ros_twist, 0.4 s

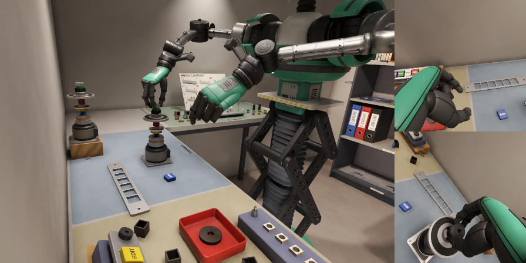R 522 -165 227, -1 0 -100, 91 41 -1, 22, tips 15 28 124, 24 64 125, 6 66 126, -11 43 56, -22 41 51. L 503 139 248, 13 -47 -87, -97 -26 0, 19, tips 15 -23 124, 15 -71 126, 6 -43 74, -10 -41 66, -21 -39 59. Base. Camera 798 660 408, -46 -83 -31, -88 47 5

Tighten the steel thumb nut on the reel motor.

right_twist: {linear: {x: 0.003, y: -0.002, z: 0.000}, angular: {x: 0.00, y: -0.02, z: -1.90}}
right_gripper: {position: 0.007}
right_thumb: {thumb_x: 0.000, thumb_y: 0.000, thumb_z: 0.000}
right_index: {index_x: 0.000, index_y: 0.000, index_z: 0.000}
right_middle: {middle_x: 0.000, middle_y: 0.000, middle_z: 0.000}
right_ring: {ring_x: 0.000, ring_y: 0.000, ring_z: 0.000}
right_little: {little_x: 0.000, little_y: 0.000, little_z: 0.000}
left_twist: {linear: {x: 0.000, y: 0.000, z: 0.000}, angular: {x: 0.00, y: 0.00, z: 0.00}}
left_gripper: {position: 0.019}
left_thumb: {thumb_x: 0.000, thumb_y: 0.000, thumb_z: 0.000}
left_index: {index_x: 0.000, index_y: 0.000, index_z: 0.000}
left_middle: {middle_x: 0.000, middle_y: 0.000, middle_z: 0.000}
left_ring: {ring_x: 0.000, ring_y: 0.000, ring_z: 0.000}
left_little: {little_x: 0.000, little_y: 0.000, little_z: 0.000}
cmd_vel: {linear: {x: 0.000, y: 0.000}, angular: {z: 0.000}}
